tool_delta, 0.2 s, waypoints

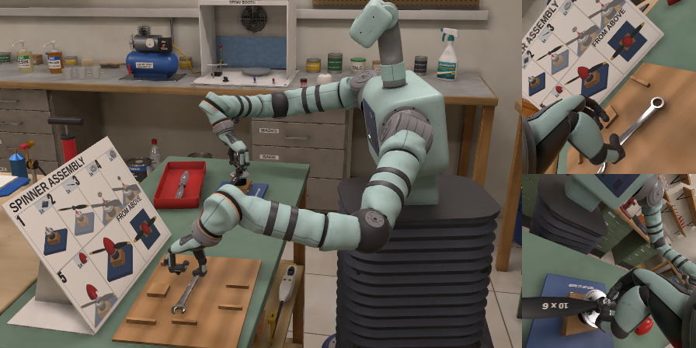R -72 597 1562, 0 100 0, 64 0 -77, 4, tips 14 26 90, 15 49 91, 5 36 61. L -166 638 1035, -1 100 0, 98 1 -20, 14, tips 14 -21 90, 14 -58 92, 5 -37 62. Base. Camera 683, 0 36 93, 100 1 0

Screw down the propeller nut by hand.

R500498501499499551496t501507498i502492496m500500497 L500500500500500500501t500501500i499500500m500500500 B500500500
